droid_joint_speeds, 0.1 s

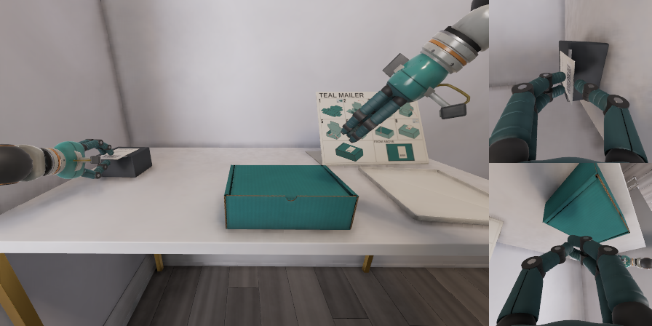R joints 88 76 -78 98 103 -42 -101, 583 -216 189, 42 46 -78, -74 67 -1, 0, tips 0 -4 144, 12 4 146, -12 4 146. L joints 52 53 -46 57 -18 -6 89, 748 414 79, 96 -6 -27, -27 3 -96, 13, tips 0 15 144, 12 -15 145, -12 -16 145. Torso joints 472. Base. Head 0 20. Camera 201 0 263, 94 0 -34, 0 -100 0

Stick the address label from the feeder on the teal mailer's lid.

[0.00, 0.00, 0.00, 0.00, 0.00, 0.00, 0.00, 1.00, 0.000, 0.000, 0.000, 0.000, 0.000, 0.000, 0.000, 0.000, 0.000, 0.00, 0.00, 0.00, 0.00, 0.00, 0.00, 0.00, 0.84, 0.000, 0.000, 0.000, 0.000, 0.000, 0.000, 0.000, 0.000, 0.000, 0.000, 0.000, 0.000, 0.00, 0.00, 0.00]
